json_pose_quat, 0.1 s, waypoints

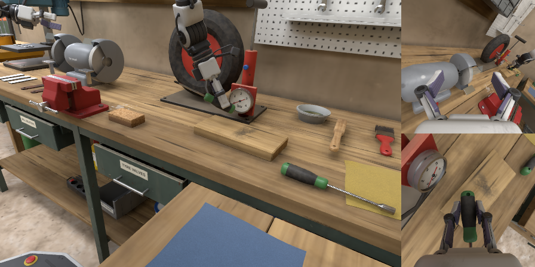R 599 -444 951, 13 -46 -88, -77 -60 20, 32. L 588 333 1128, 72 -66 -20, -56 -73 39, 96. Camera -67 -768 1201, 77 46 -44, 53 -85 4
{"right": {"position": [0.599, -0.444, 0.951], "rotation": [0.189, 0.881, -0.403, 0.161], "gripper": 0.032}, "left": {"position": [0.588, 0.333, 1.128], "rotation": [0.345, 0.766, -0.128, 0.528], "gripper": 0.096}}

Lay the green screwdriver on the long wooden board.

{"right": {"position": [0.600, -0.476, 0.951], "rotation": [0.246, 0.816, -0.486, 0.193], "gripper": 0.000}}
